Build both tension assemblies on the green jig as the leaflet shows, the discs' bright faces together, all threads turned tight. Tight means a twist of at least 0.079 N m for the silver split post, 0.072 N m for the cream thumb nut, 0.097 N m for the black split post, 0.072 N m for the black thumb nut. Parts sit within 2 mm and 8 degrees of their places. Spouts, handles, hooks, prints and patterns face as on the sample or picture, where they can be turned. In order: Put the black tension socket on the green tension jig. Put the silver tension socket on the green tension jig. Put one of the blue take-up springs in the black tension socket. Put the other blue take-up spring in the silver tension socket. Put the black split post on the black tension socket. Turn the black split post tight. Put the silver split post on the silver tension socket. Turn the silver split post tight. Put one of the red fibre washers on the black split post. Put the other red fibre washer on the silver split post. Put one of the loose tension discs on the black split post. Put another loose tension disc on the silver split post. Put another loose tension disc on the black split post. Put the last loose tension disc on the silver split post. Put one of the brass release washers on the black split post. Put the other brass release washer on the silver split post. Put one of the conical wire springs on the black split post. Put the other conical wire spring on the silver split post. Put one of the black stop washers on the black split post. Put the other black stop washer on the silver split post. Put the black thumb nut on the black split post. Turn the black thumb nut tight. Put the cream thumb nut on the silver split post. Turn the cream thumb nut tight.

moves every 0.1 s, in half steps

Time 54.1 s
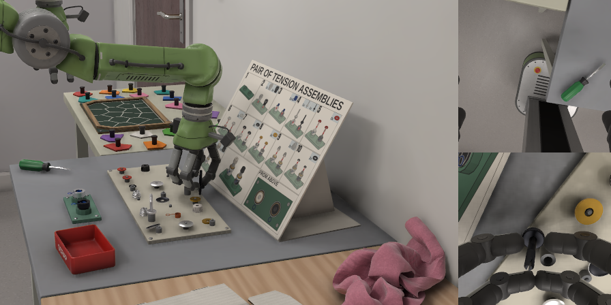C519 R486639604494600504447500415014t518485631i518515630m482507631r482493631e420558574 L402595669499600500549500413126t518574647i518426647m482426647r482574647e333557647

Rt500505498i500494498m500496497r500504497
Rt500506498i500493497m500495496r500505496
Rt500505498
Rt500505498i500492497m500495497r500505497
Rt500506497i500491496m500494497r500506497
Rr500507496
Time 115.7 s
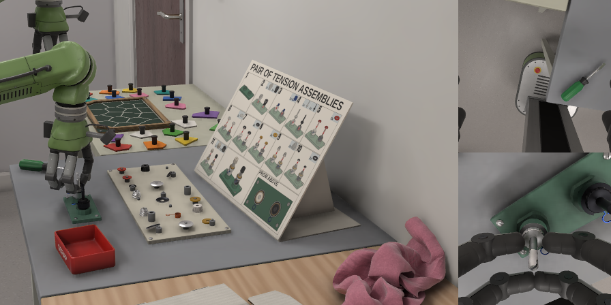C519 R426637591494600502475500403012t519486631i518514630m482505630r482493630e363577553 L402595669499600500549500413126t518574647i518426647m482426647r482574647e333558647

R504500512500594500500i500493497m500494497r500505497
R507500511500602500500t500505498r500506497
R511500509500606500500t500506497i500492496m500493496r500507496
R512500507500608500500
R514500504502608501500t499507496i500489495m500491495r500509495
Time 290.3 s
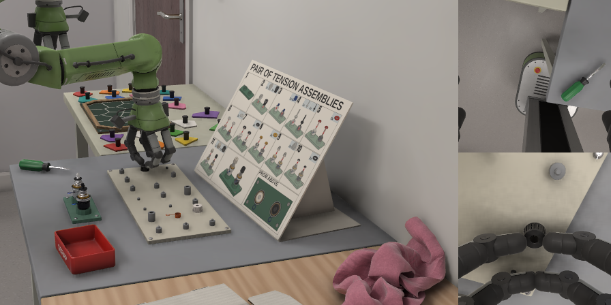C519 R462641639505600504432500573011t519487631i518514630m482506630r482494630e400570586 L402595669500600500549500413126t518574647i518426647m482426647r482574647e333558647

R494480487
R487472471
R482464454502498501500
R474458432
R468456415500498500500
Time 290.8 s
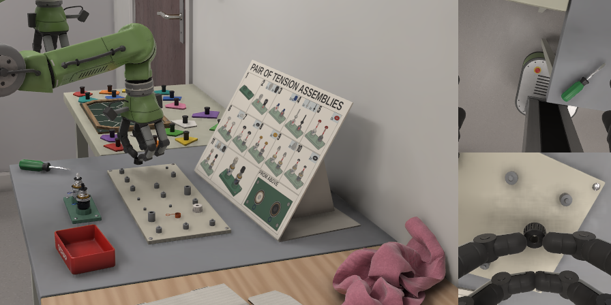C519 R458633630505600505432500573011t519487631i518514630m482506630r482494630e394574578 L402595669499600500549500413126t518574647i518426647m482426647r482574647e333558647

R461458403
R459464398499498502500
R459472395
R459482395497498501500
R459490395497498501500
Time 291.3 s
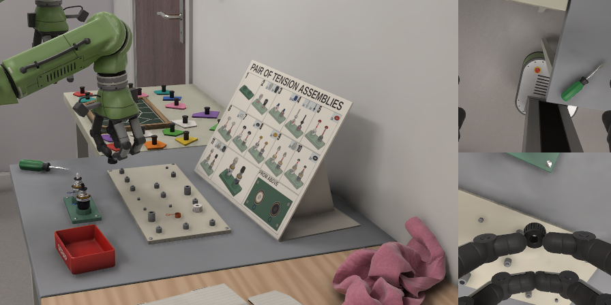C519 R448624604506600506430500572011t519487631i518514630m482506630r482494630e380579563 L402595669499600500549500413126t518574647i518426647m482426647r482574647e333558647

R461496396
R463498407499498502500
R470500423
R478502444497498501500
R485502463
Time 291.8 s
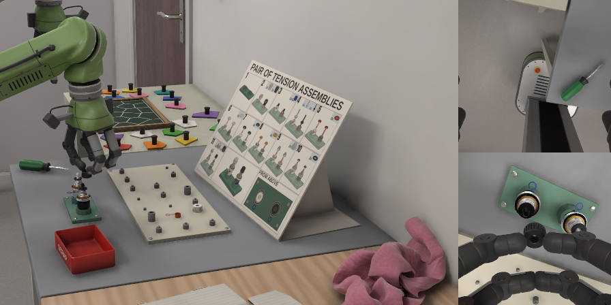C519 R440624583505600506429500571011t519487631i518514630m482506630r482494630e366580554 L402595668500600500549500413126t518574647i518426647m482426647r482574647e333558647

R491500480
R495500492
hold
hold
hold
R498502499
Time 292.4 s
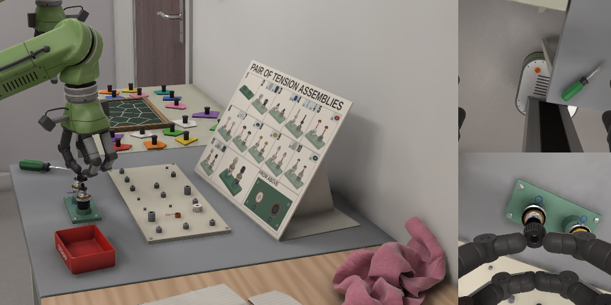C519 R439624580505600505429500571011t519487631i518514630m482506630r482494630e365580553 L402595669499600500549500413126t518574647i518426647m482426647r482574647e333558647

R499504497
R499504497
R498504499
R498504499
R498504499
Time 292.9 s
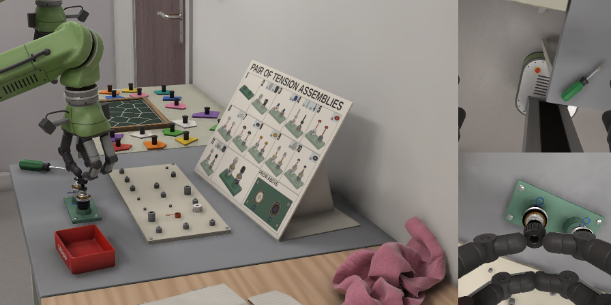C519 R439625580505600505429500571011t519487631i518514630m482506630r482494630e365580553 L402595669499600500549500413126t518574647i518426647m482426647r482574647e333558647

R498504499
R498504499
R498504499
R498504499
R499506502
